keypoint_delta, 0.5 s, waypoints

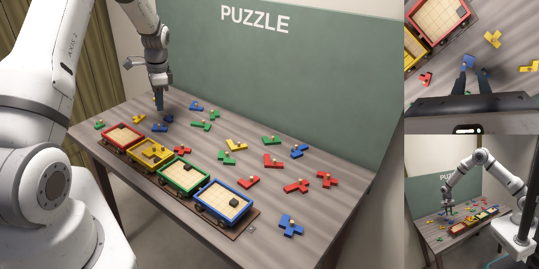R -158 501 872, -6 100 -3, -27 1 96, 25. Base. Camera 589, -2 58 81, 100 3 0

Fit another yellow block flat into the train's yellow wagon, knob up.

R473523646510502505512501506 B500500500
